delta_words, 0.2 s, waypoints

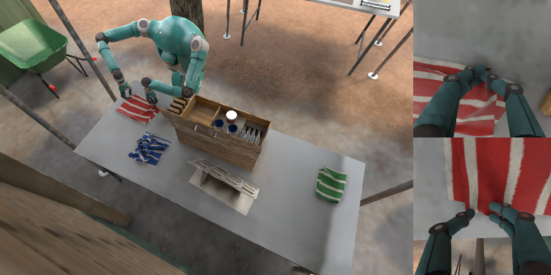R -690 1357 1173, -1 100 0, -42 -1 -91, 25, tips 0 -22 146, 12 20 147, -12 20 147. L -473 1364 1103, -2 100 1, 92 2 -39, 0, tips 0 5 145, 12 -2 146, -12 -7 146. Base. Camera 1382, -3 87 49, 100 3 0

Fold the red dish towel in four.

R down 6 close 1t500500500i500500500m500499500 L right 1 down 2 tipaway 0t500483491i500512494m500514494 B500500500
